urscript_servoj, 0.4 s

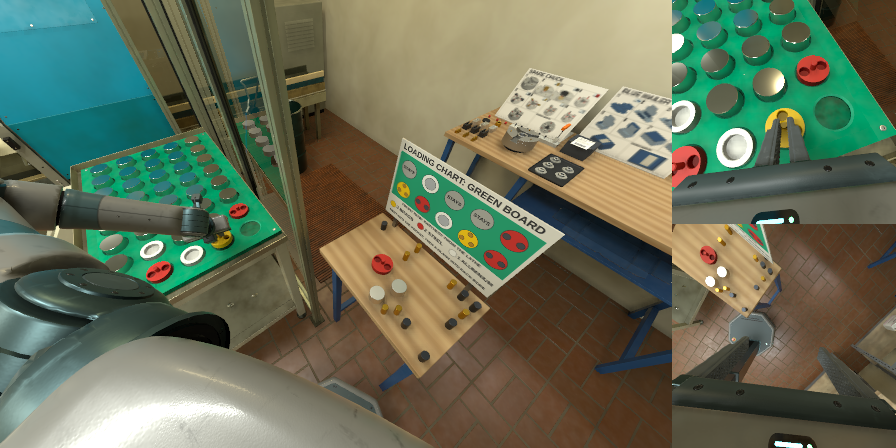R joints 130 75 -95 139 -57 104 -113, 333 -359 485, 0 0 -100, 0 -100 0, 128. L joints 27 88 -72 115 23 -56 111, 416 652 76, 35 42 -84, 76 -65 0, 13. Torso joints 942. Base. Head 25 50. Camera 123 34 763, 58 27 -77, 42 -91 0
servoj([2.2755, 1.3169, -1.6643, 2.4220, -1.0028, 1.8121, -1.9732]) # right
rq_move(0) # right
servoj([0.4675, 1.5286, -1.2615, 1.9985, 0.4093, -0.9725, 1.9317]) # left
rq_move(229) # left
set_torso([0.942])
set_base([0.000, 0.000, 0.0000])
set_head([0.4368, 0.8714])

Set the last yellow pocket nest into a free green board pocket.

servoj([0.4545, 1.5157, -1.2687, 1.9767, 0.3814, -0.9499, 1.9563]) # left
rq_move(255) # left
set_base([0.000, 0.000, 0.0004])
